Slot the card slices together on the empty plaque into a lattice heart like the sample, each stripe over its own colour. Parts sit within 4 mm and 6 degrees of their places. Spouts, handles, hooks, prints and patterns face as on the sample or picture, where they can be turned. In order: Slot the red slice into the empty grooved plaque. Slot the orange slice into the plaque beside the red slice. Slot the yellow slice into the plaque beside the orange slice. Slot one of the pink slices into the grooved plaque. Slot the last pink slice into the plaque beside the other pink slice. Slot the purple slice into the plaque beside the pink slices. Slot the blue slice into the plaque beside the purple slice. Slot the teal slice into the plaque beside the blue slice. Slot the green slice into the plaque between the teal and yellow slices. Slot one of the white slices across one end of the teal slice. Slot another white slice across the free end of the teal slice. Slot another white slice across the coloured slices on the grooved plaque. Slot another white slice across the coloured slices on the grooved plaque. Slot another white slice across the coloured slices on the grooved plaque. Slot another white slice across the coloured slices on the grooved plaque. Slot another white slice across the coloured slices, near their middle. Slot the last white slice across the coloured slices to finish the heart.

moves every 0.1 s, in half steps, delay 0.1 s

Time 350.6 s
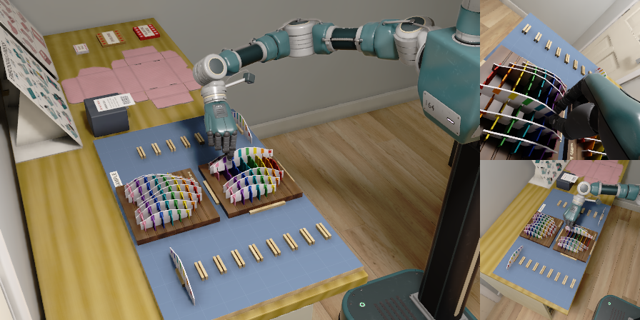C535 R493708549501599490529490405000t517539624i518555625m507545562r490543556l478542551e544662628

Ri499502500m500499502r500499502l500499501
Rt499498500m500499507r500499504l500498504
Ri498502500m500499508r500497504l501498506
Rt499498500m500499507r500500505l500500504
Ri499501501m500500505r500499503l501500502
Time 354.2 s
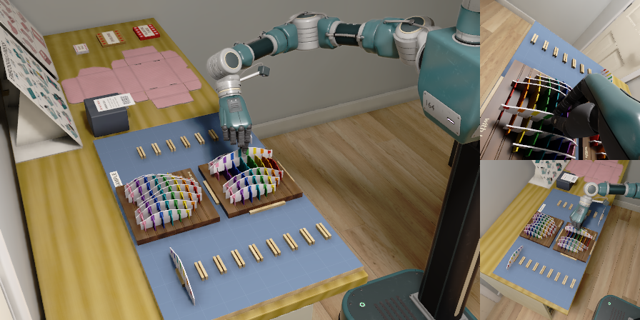C535 R503706553505600493525492403000t514540624i517551625m507543565r490541557l479540552e549660635

Rt504517493m500501498r499501499l500501499
hold
R504500499
R507500499498502501500m500501499r500502499l500501499
R506502501
hold
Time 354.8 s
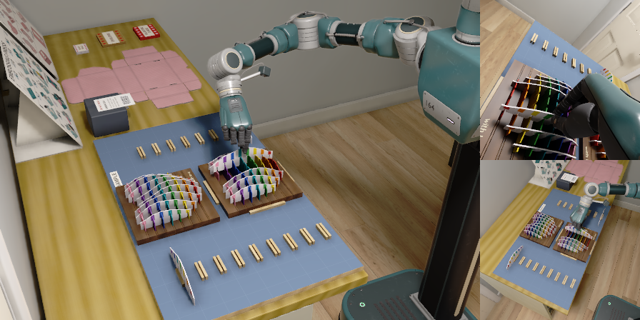C535 R503706553505600493524492403000t515540624i517551625m507545563r490543556l478541551e549660636

R502502499
R500504497
hold
R502506499501500502500
R502500499500500500500
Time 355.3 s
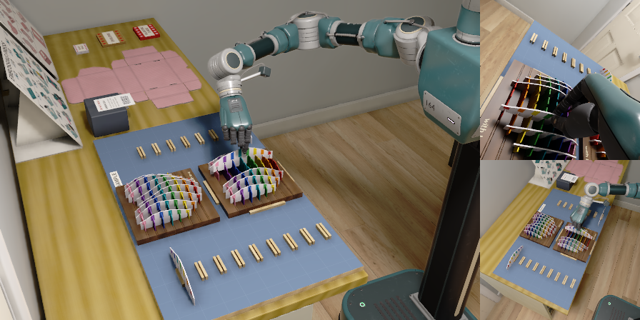C535 R503706553505600492524491403000t515540624i517551625m507545562r490543556l478542550e549660636

R502500499500500500500
hold
hold
hold
hold
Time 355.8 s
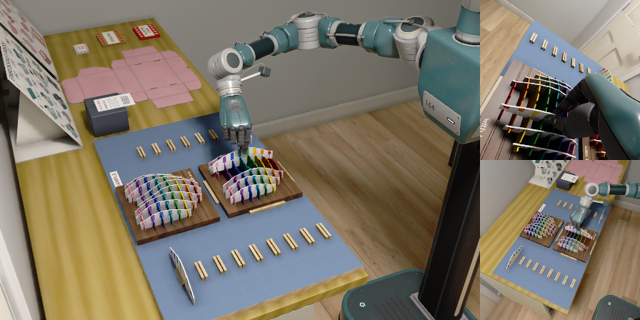C535 R503706553504600492524491403000t515540624i517551625m507545562r490543556l478542550e549660636

R502500496
R503498497
hold
R504500499
hold
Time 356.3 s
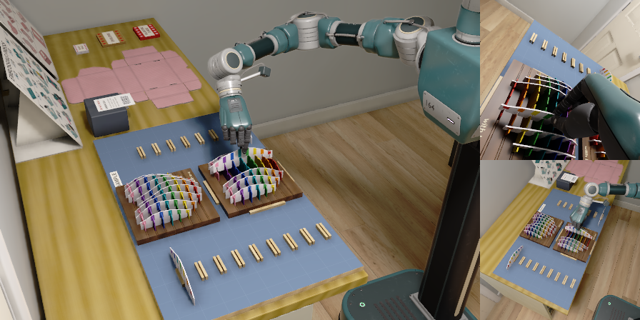C535 R503706553504600492524492403000t515540624i517551625m507545562r490543556l478542550e549660636

R504502499
hold
R502504499
R502506499
hold
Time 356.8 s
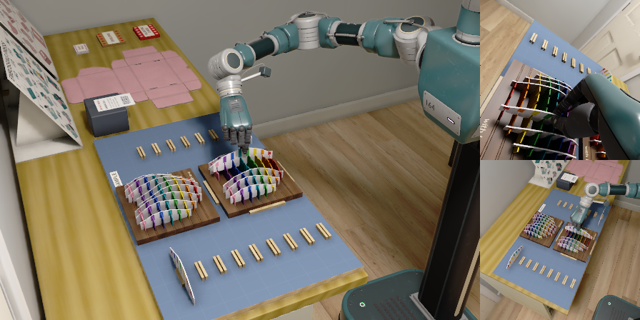C535 R503706553504600492524491403000t515540624i517551625m507545562r490543556l478542550e550660636

R502506499
hold
hold
R502502499502498499500
R502498499
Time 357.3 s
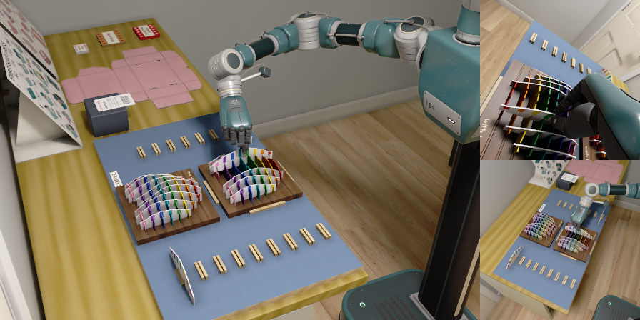C535 R503706553504600492524491403000t515540624i517551625m507545562r490543556l478542550e549660636

R502496499502500499500
R502494499
hold
hold
R504498499
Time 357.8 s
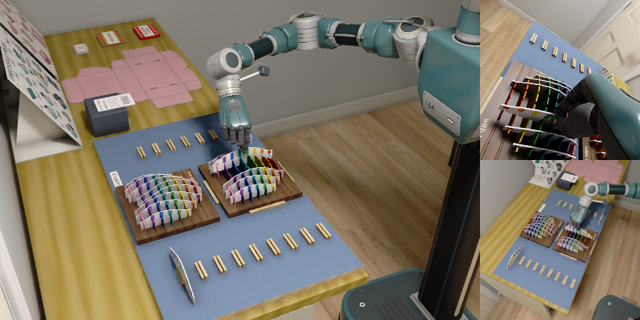C535 R503706552505600493524492403000t515540624i517551625m507545562r490543556l478542550e549660635

hold
hold
hold
R502500499502500499500t505517494
R499502498503500495500
R497502497502500493500
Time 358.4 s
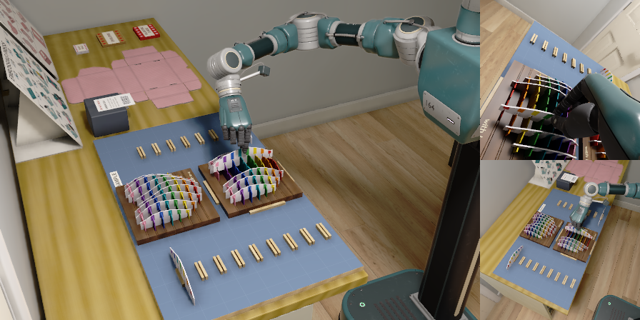C535 R503706553506600493524492403000t515540624i517551625m507545562r490543556l478542550e549660635

R497500497502500493500
R500500497505500493500
R499500498505500493500
R500502497
R502504499
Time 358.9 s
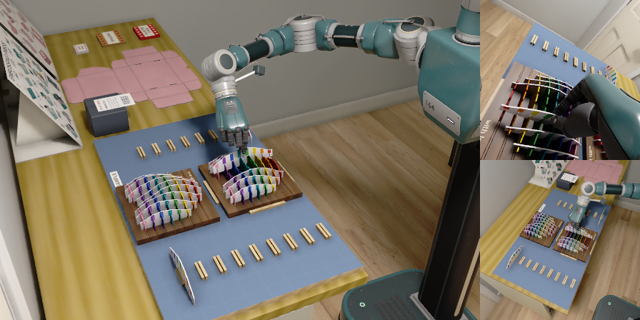C535 R502706552512599497524494403000t515540624i517551625m507545562r490543556l478542550e546661632

R503504500500500500500
R502502499
hold
hold
R504502499500500503500
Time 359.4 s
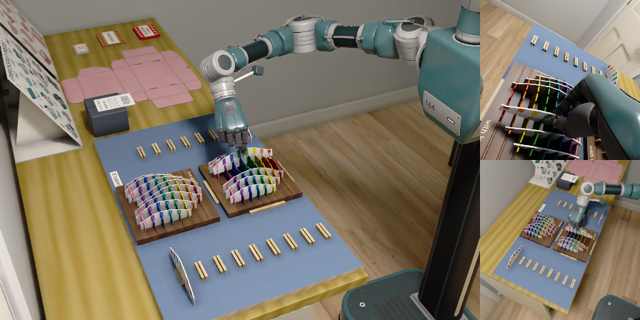C535 R502706552513599497524494403000t515540624i517551625m507545562r490543556l478542550e546661632

R506502501498500504500
R507502502498500507500
R507502502498500507500
R506502501498500507500
R506502501497500505500
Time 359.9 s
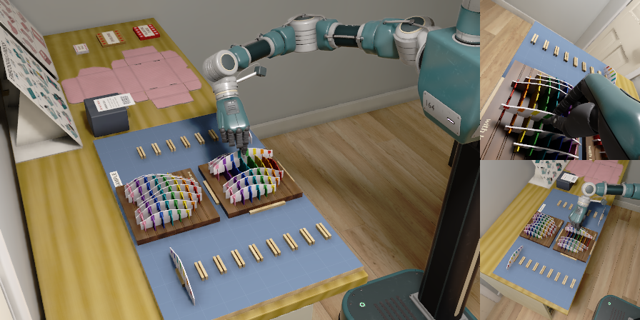C535 R502707552509599495524493403000t515540624i517551625m507545562r490543556l478542550e548661634

R506502501498500504500
R504502499498500504500
hold
hold
R503500500
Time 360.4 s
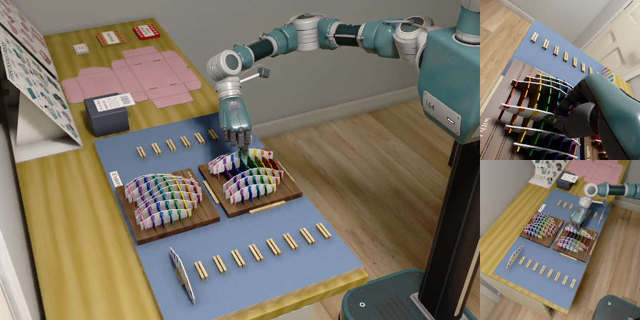C535 R503707553505600493524492403000t515540624i517551625m507545562r490543556l478542550e549661635

R503500500500498500500
R502502499
R500502497
R500504497
hold
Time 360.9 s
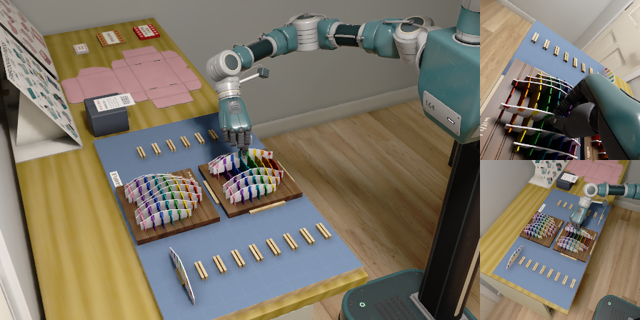C535 R503707553506600493525492404000t515540624i517551625m507545562r490543556l478542550e549661635

R502504499
R504502499
R506502501
R507500502
R504500499
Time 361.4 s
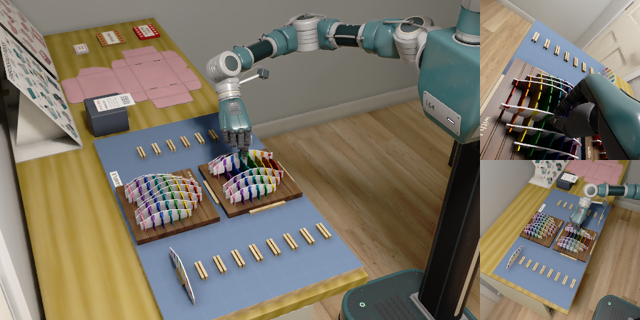C535 R503708553506600493525492404000t515540624i517551625m507545562r490543556l478542550e549661635

R502500499
hold
hold
hold
R502500499500500503500
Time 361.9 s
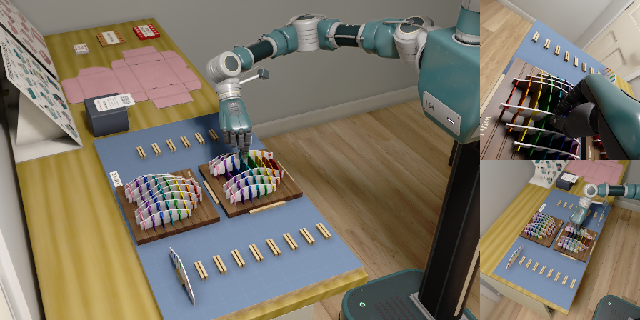C535 R503708553506600493525492404000t515540624i517551625m507545562r490543556l478542550e549661635

R500502497498500504500
R500502497498500504500
R502502499
R503504500
R504504499
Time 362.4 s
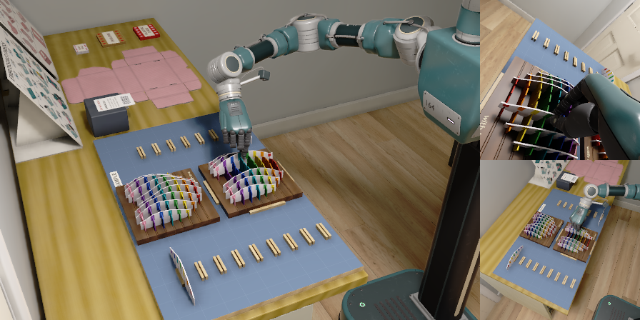C535 R502708552504600492525492404000t515540624i517551625m507545562r490543556l478542550e549661635

R504504499
R504504499
hold
R502504499
R502506499
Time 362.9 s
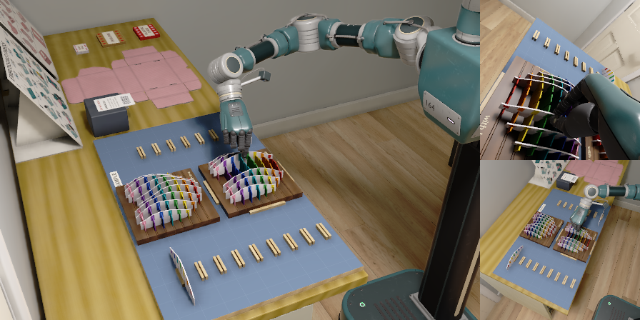C535 R503709553503600492525492404000t515540624i517551625m507545562r490543556l478542550e550661636

R500506497
hold
R502504499
R503506500
hold
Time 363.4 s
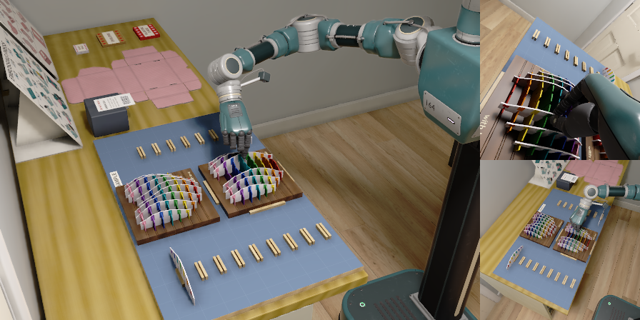C535 R502710552504600492525492404000t515540624i517551625m507545562r490543556l478542550e549662635

R502496499
hold
hold
hold
hold
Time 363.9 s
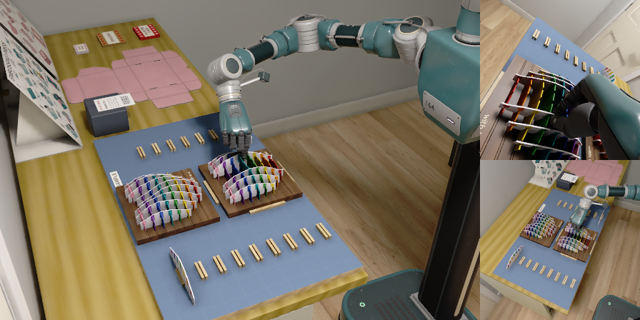C535 R502710552504600492525492404000t515540624i517551625m507545562r490543556l478542550e549662635

hold
R502500499
R503502500501500502500
R504502499503500503500
R504502499
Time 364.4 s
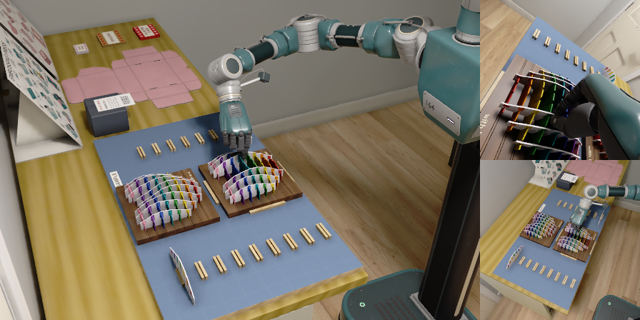C535 R502710553503600493526492404000t515540624i517551625m507545562r490543556l478542550e549662635

R504500499
R504502499
R504502499
R504502499
R503502500
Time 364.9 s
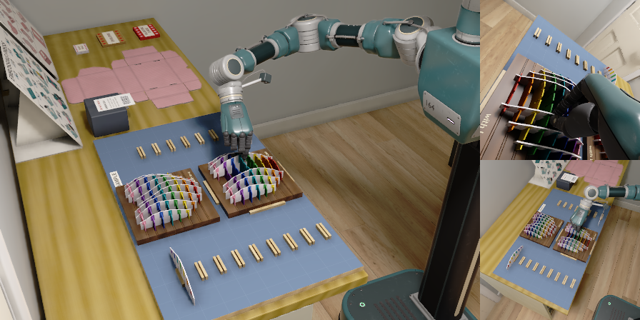C535 R503711553502600493526493404000t515540624i517551625m507545562r490543556l478542550e550662636

hold
R502504499
R500504497
R500504497
R500504497
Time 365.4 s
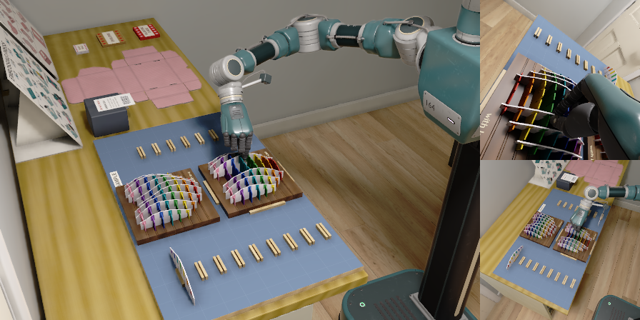C535 R503711553502600493525493404000t515540624i517551625m507545562r490543556l478542550e550662636

R502504499
R503504500
R503504500
R504504499
hold
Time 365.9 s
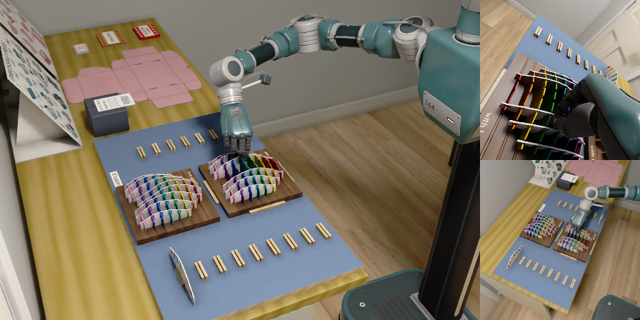C535 R503712553502600493525493404000t515540624i517551625m507545562r490543556l478542550e550662636

R502504499
R502504499
hold
R503500500
hold
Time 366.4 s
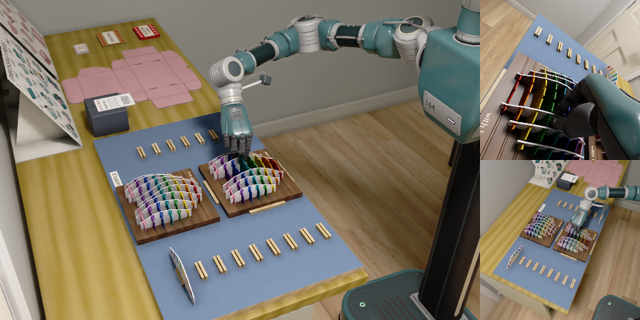C535 R503712553502600493525493404000t515540624i517551625m507545562r490543556l478542550e550662636

hold
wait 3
Rt503510497i502490497
R504500499t500501500i500499500
R504498499t500499500i500501500
Rt500498500i499501500
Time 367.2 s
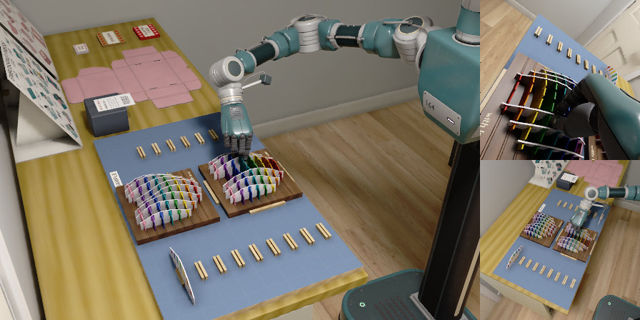C535 R503712553502600493525493404000t515539625i517552626m507545562r490543556l478542550e550662636

Rt501498500i500503500
Rt501498500i499506501
Rt501497499i499507499
R501498502i499508498
Rt500499500i500505499m500499502r500499502l500499501
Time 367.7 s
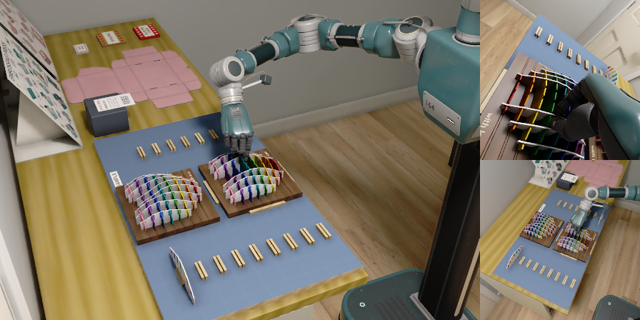C535 R503712553502600493526493404000t516536624i516555626m507545562r490543556l478542550e550662636

Ri500503500m500501504r500498504l501498503
Ri500500501r500498504
R503496497m500500502r500500502
R503488497m500499501r500500501l500500501
R502478499500502500500t499498500i499501500m500500502r500500502l500500503
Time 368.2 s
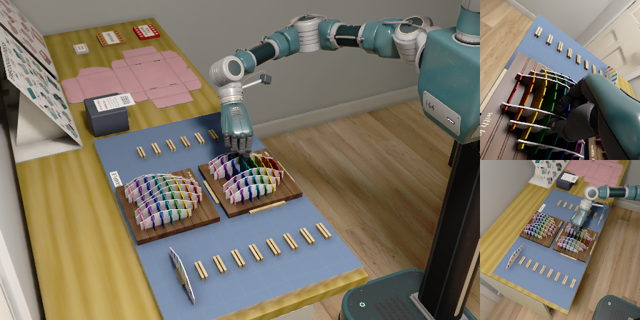C535 R503711553502600493525493404002t515535625i516559625m507545566r490542559l479540553e550662636

R500460497500512500500m500500502r500499504l500500503
R501446492500522500500t500498500m500498505r500499505l500500504
R495450471498532501500r500499503l500500503
R484466449498538501500m499500502r500500502
R476484422498540501500m499500502r500500502
